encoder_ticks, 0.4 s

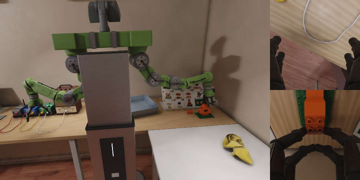R joints 77 35 27 35 146 103 68, 209 -808 105, 2 -21 -98, 100 4 1, 24, tips 19 -20 146, 18 21 146, -18 5 140, -18 -4 140. L joints 79 -23 72 66 64 -153 106, 155 566 136, 0 0 -100, 51 -86 0, 126, tips 18 74 147, 18 -74 147, -18 -74 147, -18 74 147. Torso joints 744. Base. Camera -912 -102 673, 94 -6 -33, -8 -100 -4
2929,2447,2361,2445,3714,3217,2824,24,19,-20,146,18,21,146,-18,5,140,-18,-4,140,2942,1789,2862,2798,2779,307,3259,126,18,74,147,18,-74,147,-18,-74,147,-18,74,147,744,0,0,2048

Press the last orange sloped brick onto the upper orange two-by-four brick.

2930,2451,2356,2442,3716,3213,2826,1,18,-20,146,18,20,146,-18,4,140,-18,-3,140,2942,1789,2862,2798,2779,307,3259,126,18,74,147,18,-74,147,-18,-74,147,-18,74,147,744,0,0,2048
